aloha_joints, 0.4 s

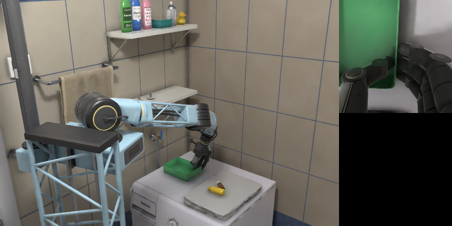R joints 33 104 61 48 -60 51 22, 906 -79 42, 9 31 -95, 95 -30 -1, 2, tips 0 -13 175, 30 11 178, 0 12 178, -30 12 178. Torso joints 931. Camera -897 -712 1083, 86 39 -34, 40 -92 -3
[0.577, 1.808, 1.066, 0.833, -1.051, 0.897, 0.380, 0.01, 0.000, -0.013, 0.175, 0.030, 0.011, 0.178, 0.000, 0.012, 0.178, -0.030, 0.012, 0.178, 0.931]

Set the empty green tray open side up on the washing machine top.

[0.577, 1.808, 1.066, 0.832, -1.051, 0.897, 0.380, 0.16, 0.000, -0.028, 0.175, 0.030, 0.024, 0.178, 0.000, 0.024, 0.178, -0.030, 0.024, 0.178, 0.931]
